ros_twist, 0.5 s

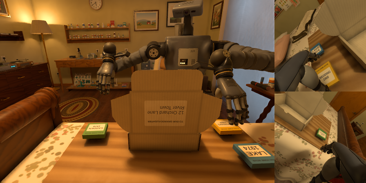R 421 -450 131, 0 0 -100, 100 0 0, 96, tips 15 -12 123, 21 106 124, 4 106 125, -13 107 122, -28 104 102. L 604 43 96, 0 0 -100, -99 -13 0, 96, tips 15 12 123, 21 -106 124, 4 -106 125, -13 -107 122, -28 -104 102. Base. Camera 1132 -220 362, -94 -11 -32, -11 99 -2

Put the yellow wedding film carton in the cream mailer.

right_twist: {linear: {x: 0.000, y: 0.000, z: 0.000}, angular: {x: 0.00, y: 0.00, z: 0.00}}
right_gripper: {position: 0.096}
right_thumb: {thumb_x: 0.000, thumb_y: 0.000, thumb_z: 0.000}
right_index: {index_x: 0.000, index_y: 0.000, index_z: 0.000}
right_middle: {middle_x: 0.000, middle_y: 0.000, middle_z: 0.000}
right_ring: {ring_x: 0.000, ring_y: 0.000, ring_z: 0.000}
right_little: {little_x: 0.000, little_y: 0.000, little_z: 0.000}
left_twist: {linear: {x: -0.001, y: 0.017, z: -0.015}, angular: {x: 0.00, y: 0.00, z: 0.00}}
left_gripper: {position: 0.096}
left_thumb: {thumb_x: 0.000, thumb_y: 0.000, thumb_z: 0.000}
left_index: {index_x: 0.000, index_y: 0.000, index_z: 0.000}
left_middle: {middle_x: 0.000, middle_y: 0.000, middle_z: 0.000}
left_ring: {ring_x: 0.000, ring_y: 0.000, ring_z: 0.000}
left_little: {little_x: 0.000, little_y: 0.000, little_z: 0.000}
cmd_vel: {linear: {x: 0.000, y: 0.000}, angular: {z: 0.000}}
